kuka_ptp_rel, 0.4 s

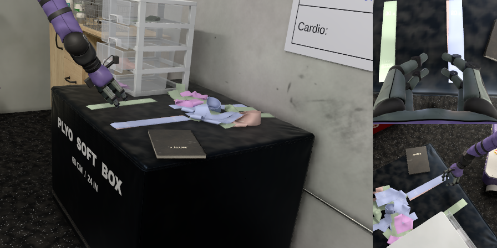R joints -89 61 -37 112 150 27 -27, 385 491 676, 41 45 -79, 74 -67 0, 28, tips 18 -22 146, 18 22 146, -18 22 147, -18 -22 147. Torso joints 442. Camera 838 -770 1068, -14 93 -33, 98 19 10

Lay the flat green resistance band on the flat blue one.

PTP_REL {A1 -11.84, A2 3.84, A3 -3.51, A4 -5.58, A5 -3.07, A6 -5.61, A7 13.68}
GRIP(27.8)
SET_torso({t1 -0.9})
